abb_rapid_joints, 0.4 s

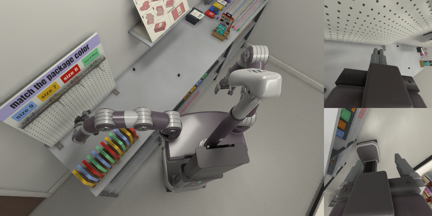R joints 8 21 28 120 0 11 -8, 344 -227 215, 0 0 -100, 0 -100 0, 94. L joints 90 59 8 79 -106 -61 76, 248 683 260, 84 7 -53, 38 -78 49, 4. Torso joints 814. Base. Camera -292 293 1435, 41 -7 -91, -11 -99 2
T_ROB_R: MoveAbsJ [8.0,21.1,27.8,119.8,0.0,11.4,-8.1], vmax, fine, tool0;
T_ROB_R: g_MoveTo 94.0;
T_ROB_L: MoveAbsJ [90.1,58.7,7.8,79.2,-105.8,-61.1,75.5], vmax, fine, tool0;
T_ROB_L: g_MoveTo 3.7;
Set_torso [813.7];
Set_base [0.0,0.0,0.0];

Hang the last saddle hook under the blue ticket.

T_ROB_R: MoveAbsJ [8.0,21.1,27.8,119.8,0.0,11.4,-8.0], vmax, fine, tool0;
T_ROB_L: MoveAbsJ [96.2,56.8,8.4,82.1,-86.1,-67.9,89.9], vmax, fine, tool0;
T_ROB_L: g_MoveTo 0.0;
Set_base [-0.1,0.0,0.0];
